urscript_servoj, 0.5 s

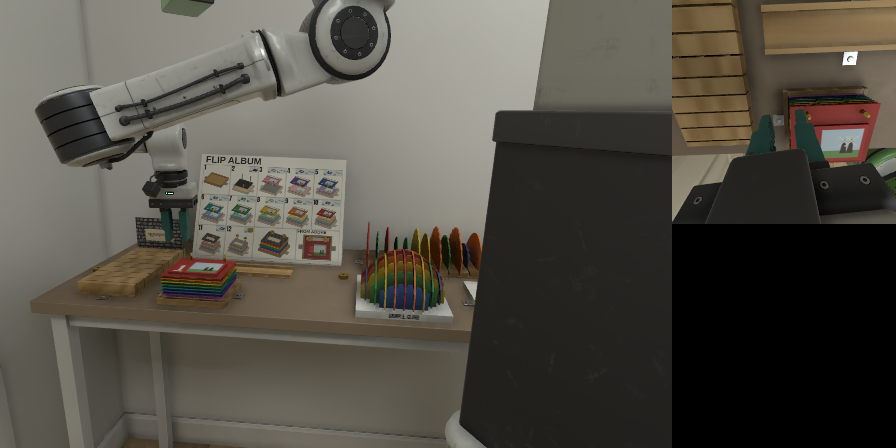R joints -75 70 95 95 -71 -83 5, 762 170 91, 5 -4 -100, -43 -90 2, 26. Torso joints 487. Base. Camera -215 325 372, 83 -50 -25, -51 -86 4
servoj([-1.3106, 1.2163, 1.6667, 1.6528, -1.2309, -1.4457, 0.0801])
rq_move(184)
set_torso([0.487])
set_base([0.000, 0.000, 0.0000])

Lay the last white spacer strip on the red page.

servoj([-1.2349, 1.2401, 1.6632, 1.5856, -1.2429, -1.4850, 0.1233])
set_base([0.000, 0.000, -0.0001])
